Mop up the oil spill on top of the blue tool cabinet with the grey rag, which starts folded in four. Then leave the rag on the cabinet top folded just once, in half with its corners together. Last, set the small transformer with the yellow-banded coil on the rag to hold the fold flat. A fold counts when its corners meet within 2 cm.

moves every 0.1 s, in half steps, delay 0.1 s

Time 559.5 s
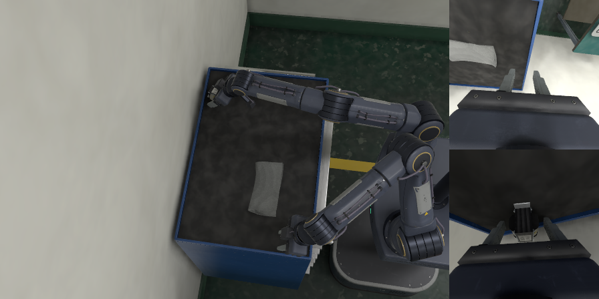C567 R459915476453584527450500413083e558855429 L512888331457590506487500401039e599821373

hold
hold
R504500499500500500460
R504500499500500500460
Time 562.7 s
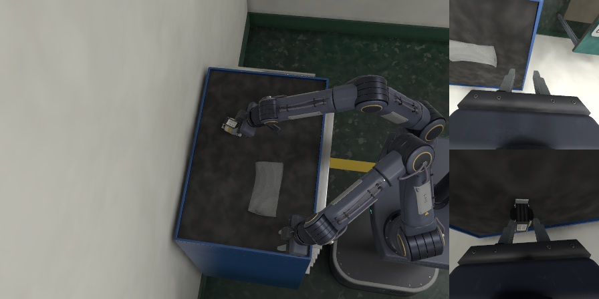C567 R478907435447583517469500405040e581826421 L512888331457590506487500401039e599821373

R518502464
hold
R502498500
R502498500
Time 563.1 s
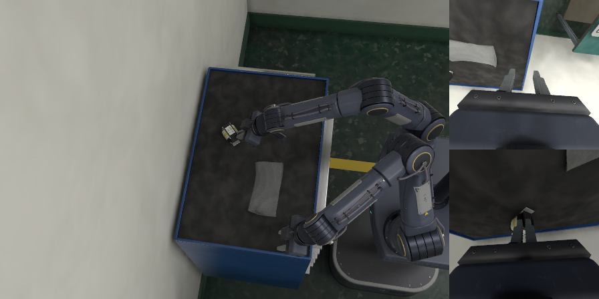C567 R480907430447584516471500404000e582825420 L512888331457590506487500401039e599821373

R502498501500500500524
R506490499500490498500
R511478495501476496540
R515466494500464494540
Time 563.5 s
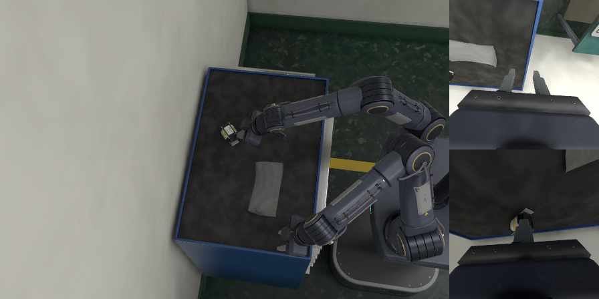C567 R480906430447584513476500403000e583824421 L512888331457590506487500401039e599821373

R516464492500456494540
R513466495499450494540
R506470500499444496540
R495478514500444498540
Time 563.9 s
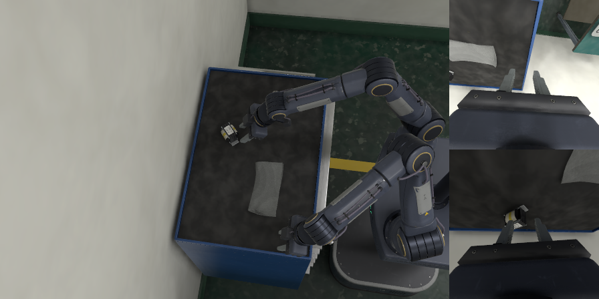C567 R483899429450586494513501401060e586822438 L512888331457590506487500401039e599821373

R484486527498446500527
R478492535497452503500
R476496537497458505500
R483498529499470504500
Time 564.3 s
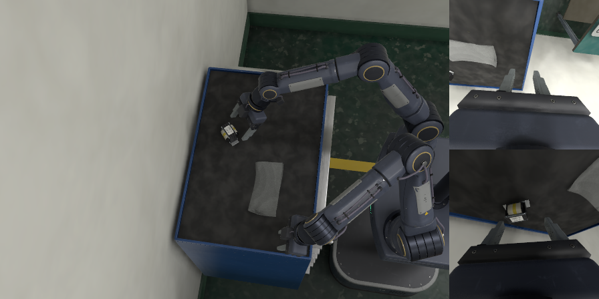C567 R479897435454586476547500411087e582828452 L512888331457590506487500401039e599821373

hold
hold
hold
R502498500500500500500
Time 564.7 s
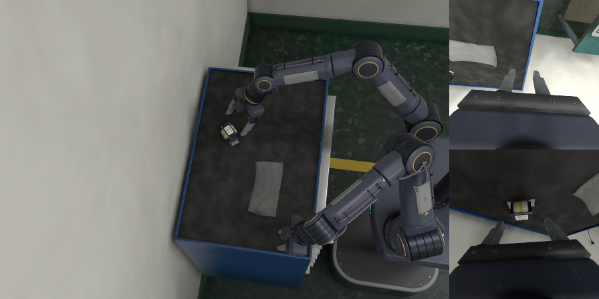C567 R478897437455585473551500414087e581830454 L512888331457590506487500401039e599821373

R500504498
R493520496
R483536492
R479546491
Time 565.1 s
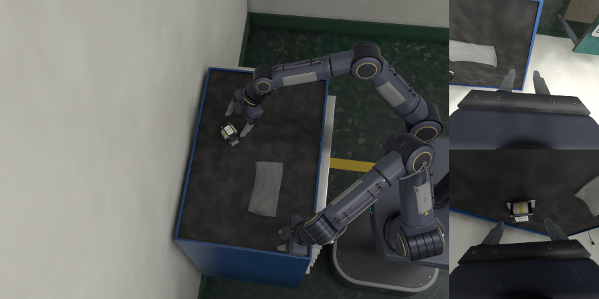C567 R476901436455585473552500414087e578832453 L512888331457590506487500401039e599821373

R479546491
R481544490
R483540490
R485534491
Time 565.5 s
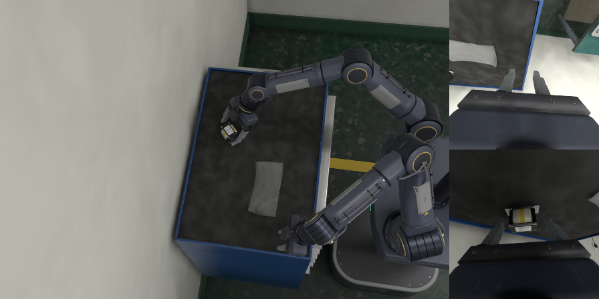C567 R471911435455585473552500414087e573838452 L512888331457590506487500401039e599821373

R490528492
R495514495
hold
hold
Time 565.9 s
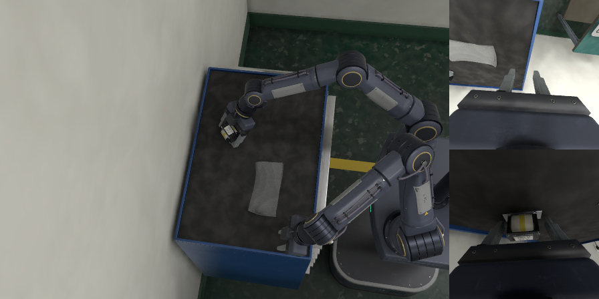C567 R469915434455585473552500414087e571840452 L512888331457590506487500401039e599821373

R501498498500500500460
R501498498500500500460
R502498500500500500460
hold
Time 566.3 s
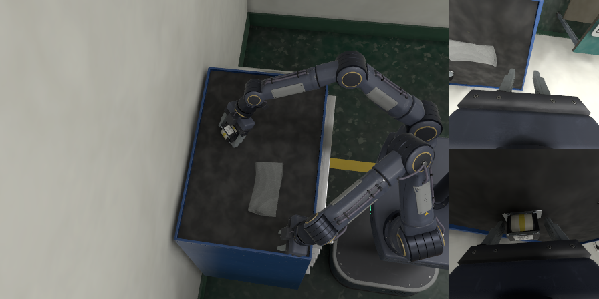C567 R469915433455585473552500414087e570840452 L512888331457590506487500401039e599821373

hold
R504498499500500502460
R503498497500500502460
R503498497500500500490
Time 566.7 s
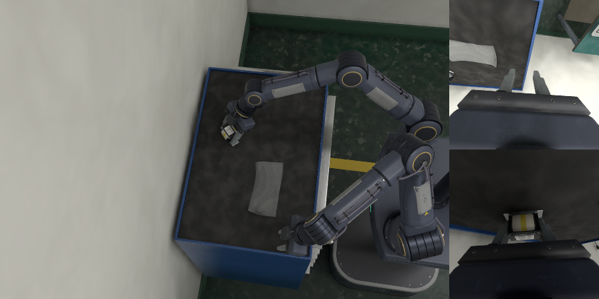C567 R469915434455585473551500414057e571840452 L512888331457590506487500401039e599821373

R501498498500500500490
R502498500500500500490
hold
hold
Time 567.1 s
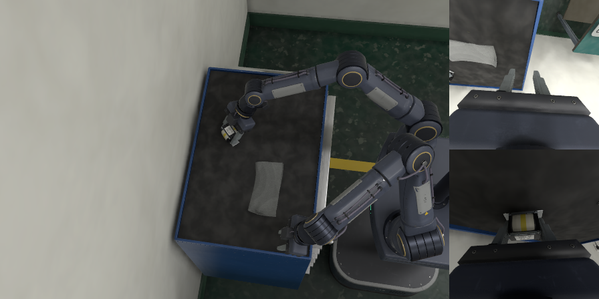C567 R470915434455585473552500414057e571840452 L512888331457590506487500401039e599821373

hold
hold
hold
R506480500
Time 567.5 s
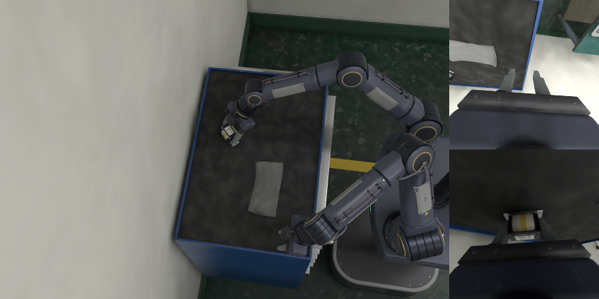C567 R470915434455585473552500414057e571840452 L512888331457590506487500401039e599821373

R512462499
R519454487
R531462467
R539476444
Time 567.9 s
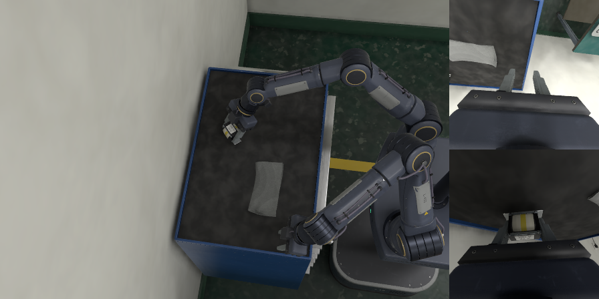C567 R473908431455585473551500414057e575835451 L512888331457590506487500401039e599821373

R545488427
R548496420
R550498419
R548498422
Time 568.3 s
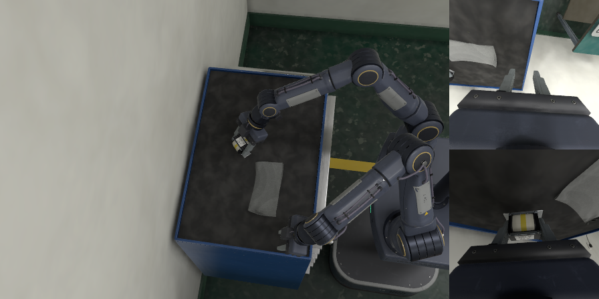C567 R482908416455585473551500414057e580828445 L512888331457590506487500401039e599821373

R550498419
R548496422
R548498422
R550498419
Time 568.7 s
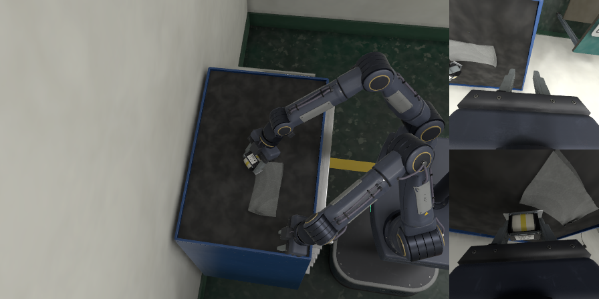C567 R492908399455585473551500414057e585823437 L512888331457590506487500401039e599821373

R548498422
R545496427
R538496441
R526496463
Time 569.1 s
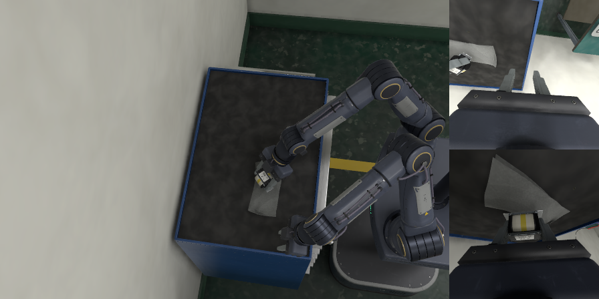C567 R500908384455585473551500414057e589819429 L512888331457590506487500401039e599821373

hold
hold
hold
R502512501
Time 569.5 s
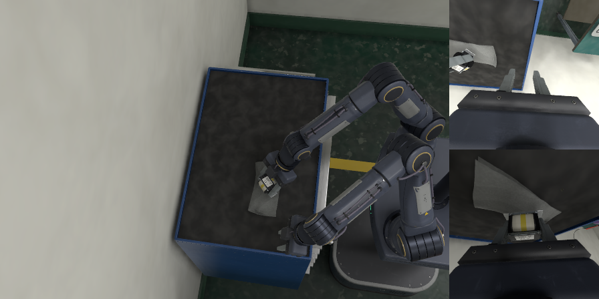C567 R501908383455585473551500414057e589819428 L512888331457590506487500401039e599821373

R502526501
R502530501
R502518500
R504506499
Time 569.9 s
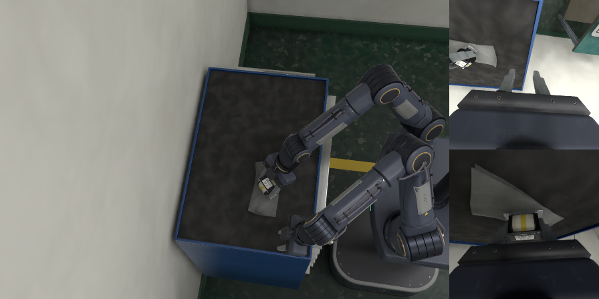C567 R501914383455585473552500414057e587821427 L512888331457590506487500401039e599821373

R504500501
hold
hold
R502502500502500500529
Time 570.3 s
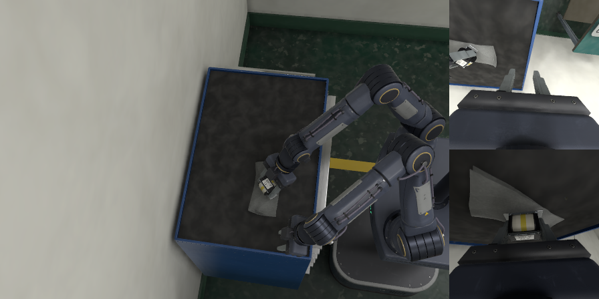C567 R501914383455585473551500414057e587821427 L512888331457590506487500401039e599821373

hold
hold
hold
hold
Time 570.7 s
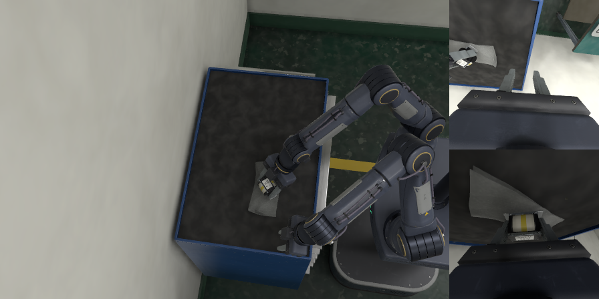C567 R501915383455585473551500414076e586821427 L512888331457590506487500401039e599821373

hold
hold
hold
R507486504
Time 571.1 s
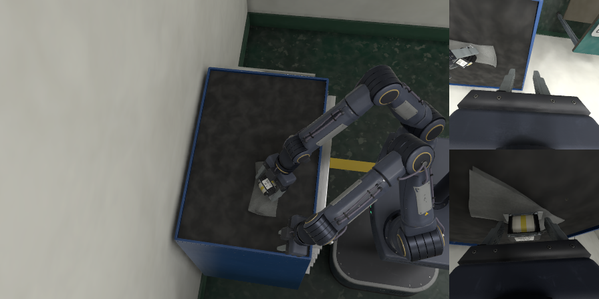C567 R501915383455585473552500414086e587821427 L512888331457590506487500401039e599821373

R517464508
R526442514
R532434519
R542434526
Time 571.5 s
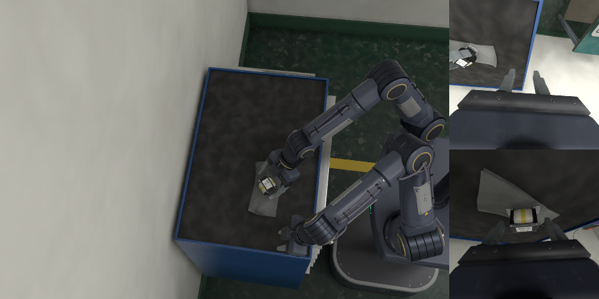C567 R505907385455585473552500414086e591818429 L512888331457590506487500401039e599821373

R558434535503500495500
R575432543504500493500
R582436547506500490500
R580440546506500490500
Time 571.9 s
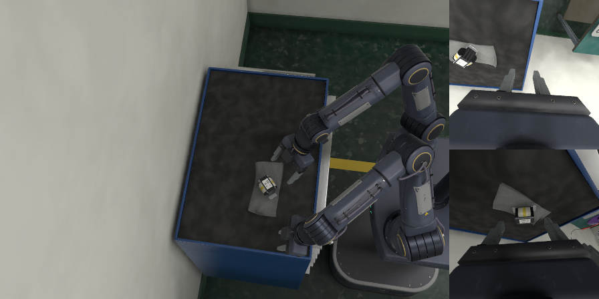C567 R517893392458587475551500414086e605812437 L512888331457590506487500401039e599821373

R573448541504500493500
R551464530505500495500
R527482516
R507494504501500498500
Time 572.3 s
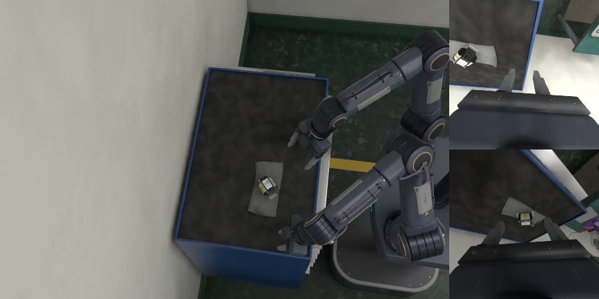C567 R530884400462590478551500414086e620809445 L512887331457590506487500401039e599821373

hold
R501500498
hold
hold
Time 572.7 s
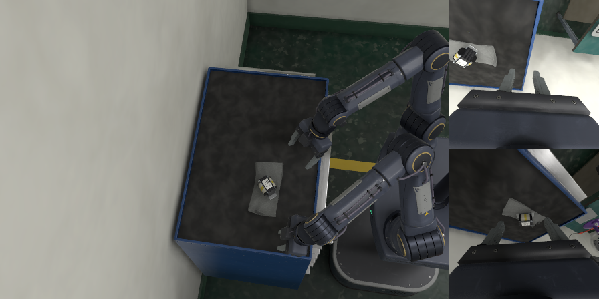C567 R530884400462590478551500414086e620809445 L512888331457590506487500401039e599821373

hold
R501500498
hold
hold
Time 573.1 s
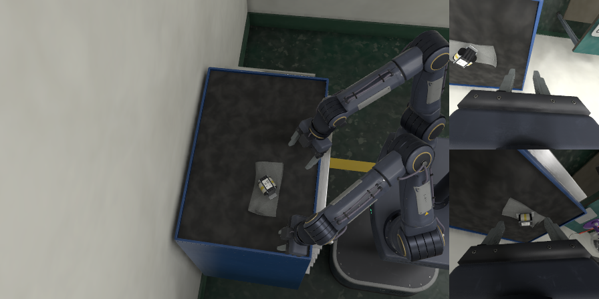C567 R530884400462590478551500414086e620809445 L512888331457590506487500401039e599821373

hold
hold
hold
hold
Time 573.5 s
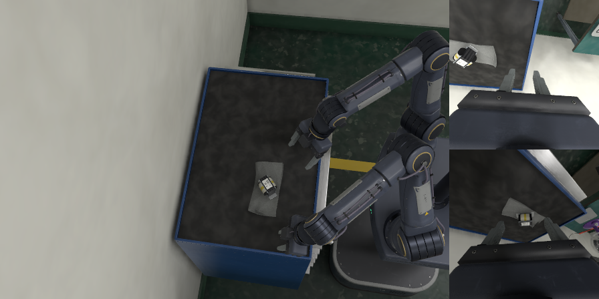C567 R530884400462590478551500414086e620809445 L512888331457590506487500401039e599821373

hold
hold
hold
hold
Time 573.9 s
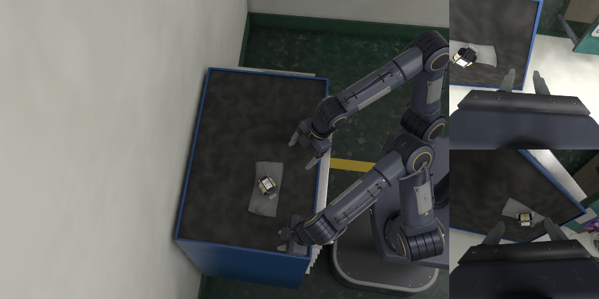C567 R530884400462590478551500414086e620809445 L512888331457590506487500401039e599821373

hold
hold
hold
hold
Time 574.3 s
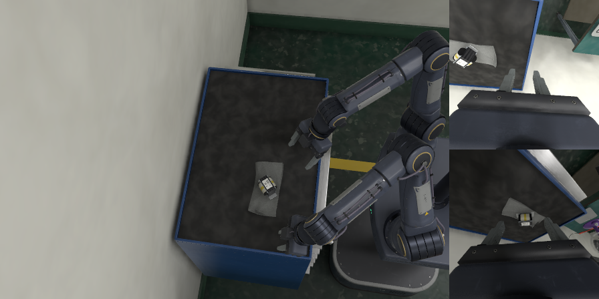C567 R530884400462590478551500414086e620809445 L512888331457590506487500401039e599821373

hold
hold
hold
hold
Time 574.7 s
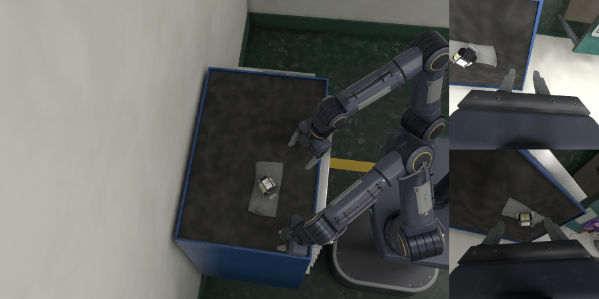C567 R530884400462590478551500414086e620809445 L512888331457590506487500401039e599821373

done
